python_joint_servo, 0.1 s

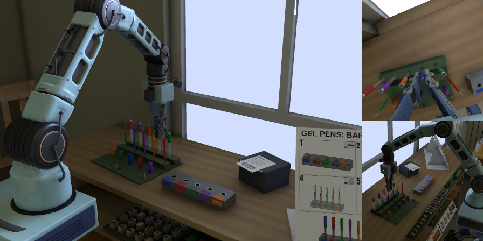R joints -3 37 6 87 -5 56 20, 579 67 102, 0 0 -100, -17 -99 0, 12. Torso joints 283. Camera -509 -759 644, 78 52 -34, 56 -83 -1
arm.servo_j([-0.048, 0.640, 0.108, 1.518, -0.082, 0.986, 0.346])
arm.gripper.move(0.012)
torso.move(0.283)

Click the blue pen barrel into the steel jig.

arm.servo_j([-0.048, 0.637, 0.108, 1.517, -0.081, 0.990, 0.346])
arm.gripper.move(0.000)
